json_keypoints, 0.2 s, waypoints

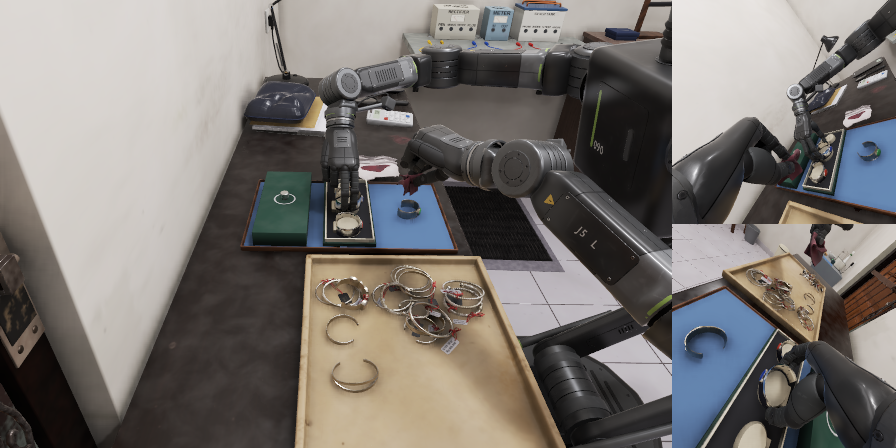R 562 -109 48, -1 0 -100, -4 100 0, 65, tips 15 7 125, 24 87 126, 6 88 125, -10 43 56, -22 42 51. L 460 83 196, 33 -47 -82, -47 67 -58, 0, tips 15 -38 125, 16 -54 126, 6 -45 63, -10 -43 56, -22 -42 51. Base. Camera 601 750 543, -2 -83 -55, -100 0 2
{"right": {"points": [563.0, -108.6, 167.9, 563.7, -151.2, 47.9, 560.5, -66.4, 47.8], "thumb": [14.9, 7.4, 124.6], "index": [23.9, 86.8, 125.5], "middle": [6.0, 87.8, 125.3], "ring": [-10.4, 42.6, 55.9], "little": [-22.0, 41.8, 50.7]}, "left": {"points": [420.4, 139.1, 294.6, 455.1, 89.2, 190.7, 464.5, 75.8, 202.2], "thumb": [15.4, -38.5, 125.3], "index": [16.2, -53.7, 126.2], "middle": [6.4, -44.8, 62.8], "ring": [-10.1, -43.3, 55.8], "little": [-21.8, -41.6, 51.0]}, "base": [0.0, 0.0, 0.000]}

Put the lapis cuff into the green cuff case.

{"right": {"points": [563.1, -110.6, 158.3, 563.5, -144.2, 37.7, 560.8, -73.2, 38.8], "thumb": [16.0, 25.3, 123.2], "index": [23.0, 78.2, 125.5], "middle": [6.0, 78.1, 124.3], "ring": [-10.7, 42.8, 55.8], "little": [-20.9, 40.1, 52.0]}, "left": {"points": [420.1, 139.2, 294.7, 454.7, 89.4, 190.6, 464.4, 75.5, 202.6], "thumb": [16.8, -59.3, 117.3], "index": [20.4, -32.6, 117.4], "middle": [6.4, -44.8, 62.7], "ring": [-10.3, -43.6, 55.6], "little": [-21.4, -41.6, 51.0]}, "base": [0.2, -0.1, 0.000]}
